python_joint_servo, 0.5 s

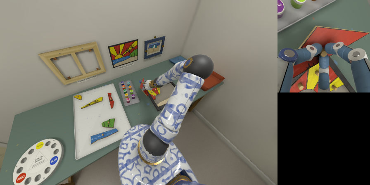R joints 71 40 38 122 -52 -7 74, 519 -233 131, 64 3 -76, 31 -92 23, 8, tips 0 -12 147, 10 5 146, -11 7 146. Torso joints 582. Base. Head -29 51. Camera 7 113 801, 55 -31 -78, -48 -87 0
arm.servo_j([1.238, 0.702, 0.664, 2.134, -0.916, -0.122, 1.296])
arm.gripper.move(0.008)
arm.move_thumb(0.000, -0.012, 0.147)
arm.move_index(0.010, 0.005, 0.146)
arm.move_middle(-0.011, 0.007, 0.146)
torso.move(0.582)
base.move(0.000, 0.000, 0.000)
head.move(-0.506, 0.888)

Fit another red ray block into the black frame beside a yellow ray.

arm.servo_j([1.256, 0.752, 0.632, 1.945, -0.774, 0.124, 1.408])
arm.gripper.move(0.000)
arm.move_thumb(-0.001, -0.003, 0.143)
arm.move_index(0.003, 0.000, 0.142)
arm.move_middle(-0.003, -0.001, 0.141)
